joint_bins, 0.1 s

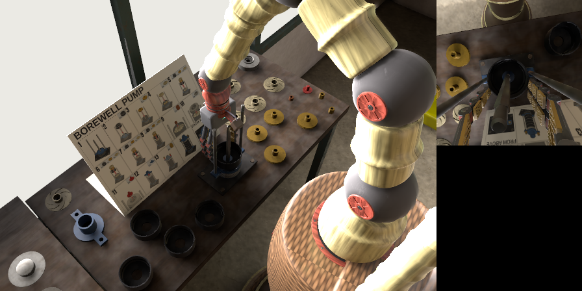R joints 15 15 38 104 -1 27 1, 462 -116 98, -8 1 -100, 26 97 -1, 81. Torso joints 252. Base. Camera 82 470 1060, 33 -49 -81, -84 -55 -1

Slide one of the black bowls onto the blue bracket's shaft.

128 129 129 127 128 127 128 138 128 128 128 128
